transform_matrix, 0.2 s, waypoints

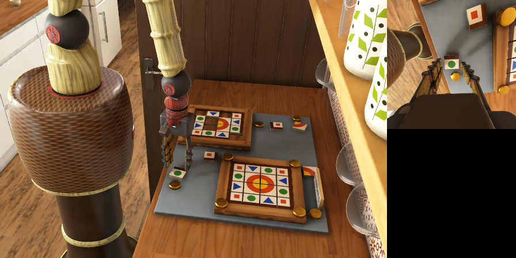R 361 -176 63, 0 0 -100, 92 -38 0, 52. Base. Camera 385 -1160 843, 2 83 -55, 100 -2 0
matrix: 0.383 0.924 0.000 0.361 0.924 -0.383 0.002 -0.176 0.002 -0.001 -1.000 0.063; gripper: 0.052
base: 0.000 0.000 0.000

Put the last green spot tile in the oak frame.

matrix: 0.383 0.924 -0.001 0.361 0.924 -0.383 0.003 -0.176 0.002 -0.002 -1.000 0.053
